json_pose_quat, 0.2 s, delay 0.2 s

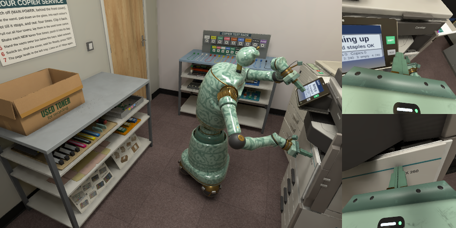R 667 -305 779, 97 0 -24, 0 -100 0, 0. L 551 -140 1115, 77 -28 -57, -35 -94 0, 0. Base. Camera 299 -1523 1629, -35 79 -50, 92 40 0
{"right": {"position": [0.667, -0.305, 0.779], "rotation": [0.001, 0.787, -0.001, 0.617], "gripper": 0.000}, "left": {"position": [0.551, -0.140, 1.115], "rotation": [0.081, 0.873, -0.156, 0.454], "gripper": 0.000}, "base": [0.000, 0.000, 0.000]}

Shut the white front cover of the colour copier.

{"right": {"position": [0.630, -0.311, 0.779], "rotation": [-0.006, 0.792, 0.005, 0.610], "gripper": 0.040}, "left": {"gripper": 0.001}}
